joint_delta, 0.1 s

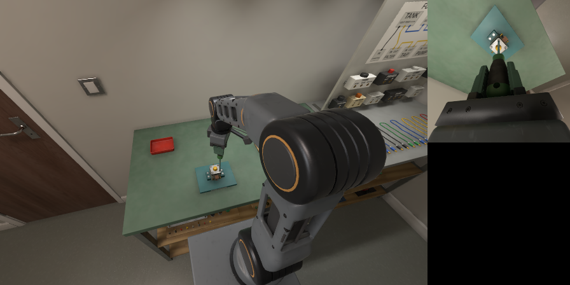R joints -2 2 119 0 60 125, 413 12 236, 0 0 -100, -84 55 0, 31. Torso joints 567. Base. Head -15 47. Camera 16 146 715, 66 -18 -73, -26 -97 0

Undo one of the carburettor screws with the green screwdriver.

R499503504499496201492
